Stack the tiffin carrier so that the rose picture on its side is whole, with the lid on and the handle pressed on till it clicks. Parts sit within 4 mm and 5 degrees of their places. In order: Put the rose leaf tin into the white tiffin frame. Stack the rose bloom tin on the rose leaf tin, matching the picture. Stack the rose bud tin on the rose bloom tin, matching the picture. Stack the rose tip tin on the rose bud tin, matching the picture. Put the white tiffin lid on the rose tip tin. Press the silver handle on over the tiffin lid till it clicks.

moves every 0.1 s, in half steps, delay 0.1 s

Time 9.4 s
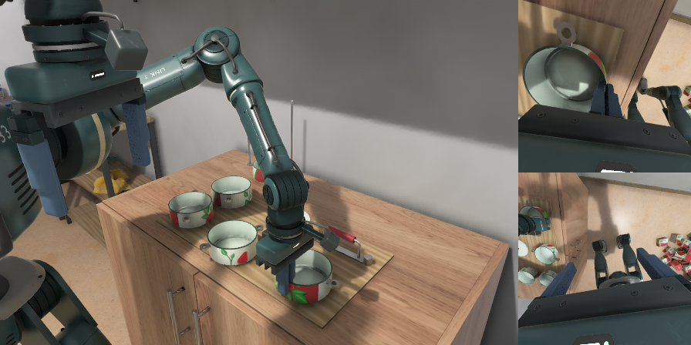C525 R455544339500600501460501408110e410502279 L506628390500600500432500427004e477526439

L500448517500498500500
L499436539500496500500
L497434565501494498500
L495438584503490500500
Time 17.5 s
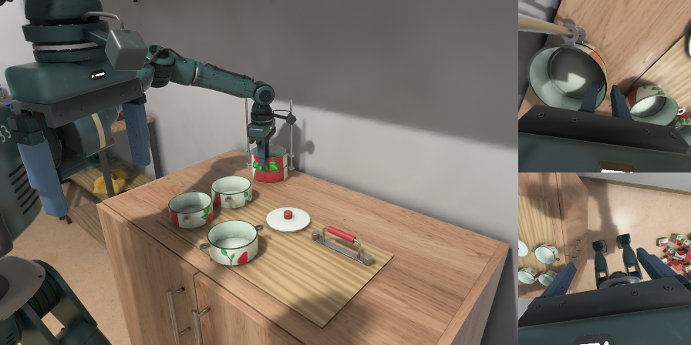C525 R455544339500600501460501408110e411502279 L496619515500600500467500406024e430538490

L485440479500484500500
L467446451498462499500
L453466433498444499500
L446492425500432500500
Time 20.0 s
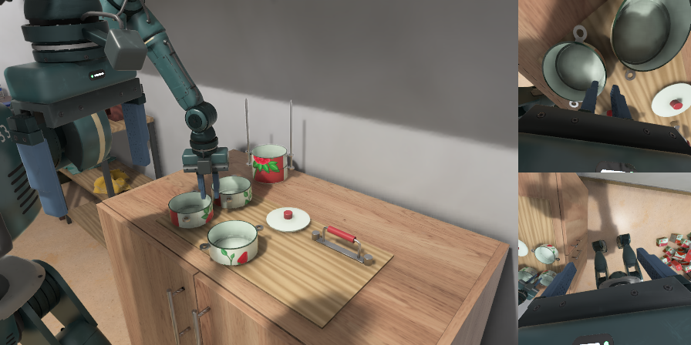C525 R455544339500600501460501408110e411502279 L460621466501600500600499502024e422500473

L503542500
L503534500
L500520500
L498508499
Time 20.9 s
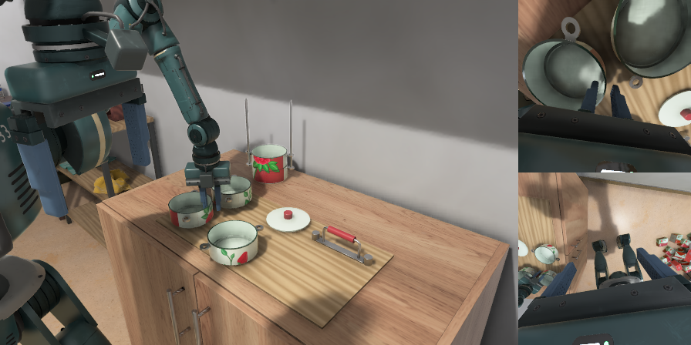C525 R455544339500600501460501408110e411502279 L461629465501600500600499502024e430506475

hold
hold
hold
hold
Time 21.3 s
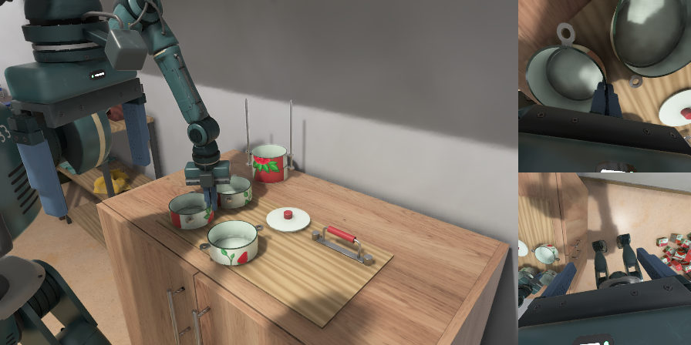C525 R455544339500600501460501408110e411502279 L461629465500600500600500501004e430505475

L500496500
L502486501
L500468500
L500446500
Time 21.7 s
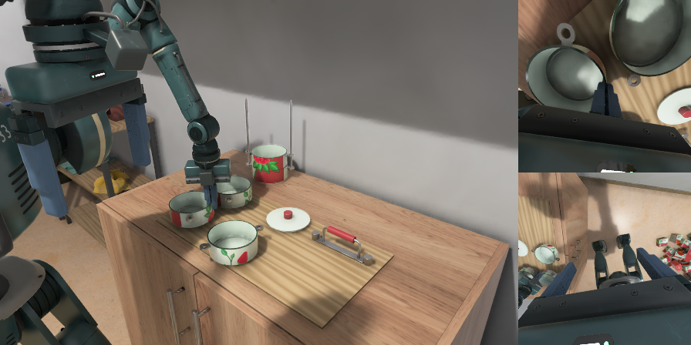C525 R455544339500600501460501408110e411502279 L461627465501600500600499501003e429505474

L502424504502504501500
L507408510499512502500
L515406521499524502500e406500510
L523412532500538500500e410532531
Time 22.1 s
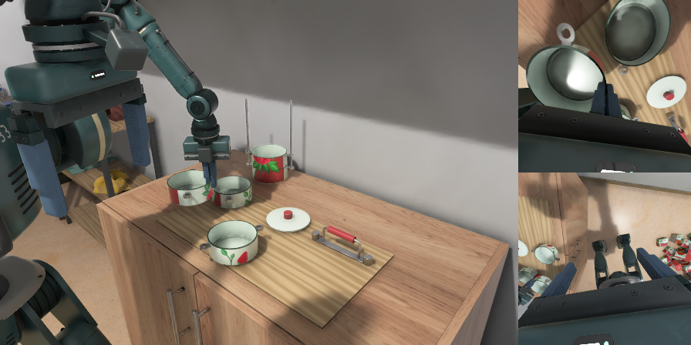C525 R455544339500600501460501408110e411502279 L462612466500600500600500497003e415498472

L529422541500548500500e434550539
L531428545500552503500e461550536
L531432545500552503500
L531434545502552501500
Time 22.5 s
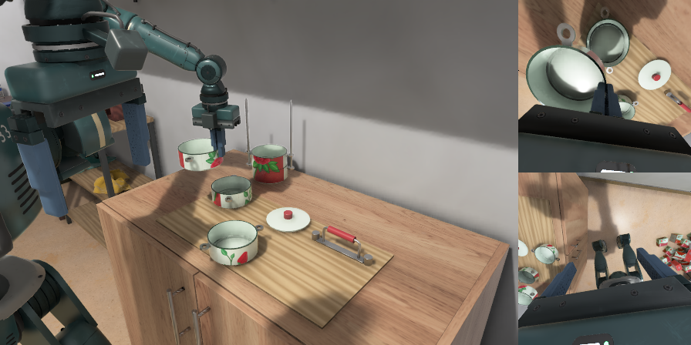C525 R455544339500600501460501408110e411502279 L468593476500600500592500460003e400507479

L532432544500554500500
L532432544500554500500
L534432545502554501500
L533434547502554501500
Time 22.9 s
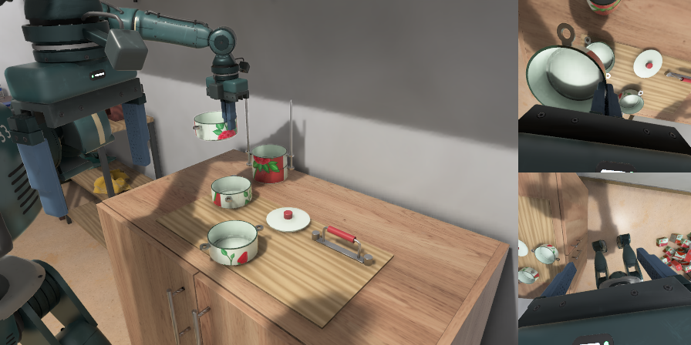C525 R455544339500600501460501408110e411502279 L475578486501600499568499427003e400511482

L533440547502554501500
L534446548502554501500
L536454549502554501500e545506503
L538462553500554500500e550504500
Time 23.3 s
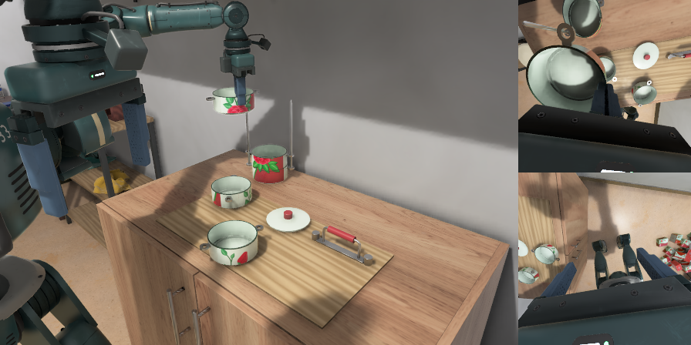C525 R455544339500600501460501408110e410502279 L483565496500600500534500406003e408515485

L538472553500552500500
L541480555503552500500
L538490553503548500500
L533498547502542501500
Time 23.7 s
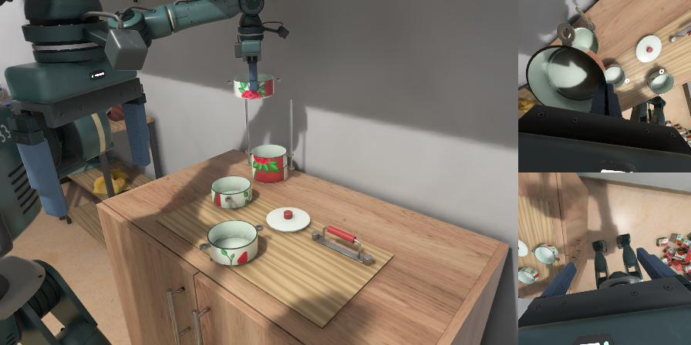C525 R455544339500600501460501408110e410502279 L492560508500600499495499400003e420517485

L525502536502532501500
L517502525503520500500
L509500514501510498500
L504498505501504498500
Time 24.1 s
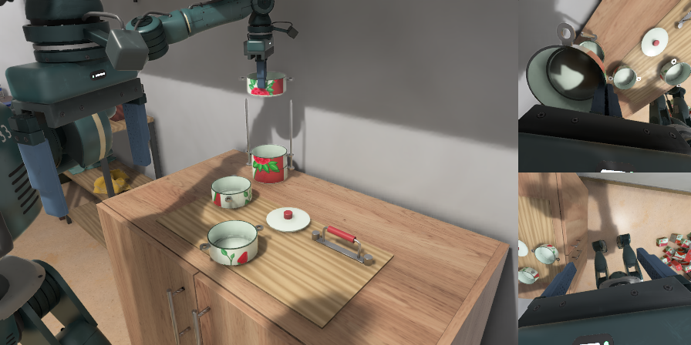C525 R455544339500600501460501408110e410502279 L496560515499600500476499403003e430521484

hold
hold
L499504502500504500500
L498512503500508500500
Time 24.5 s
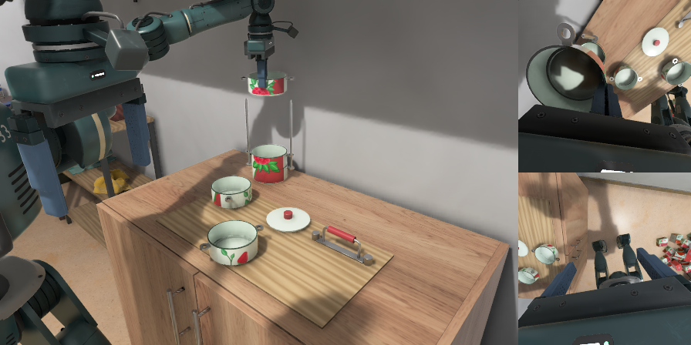C525 R455544339500600501460501408110e410502279 L497560515500600500474500404003e430521484

L495526504500514500500
L494538505500516500500
L494550505500512500500
L496554502e486514509
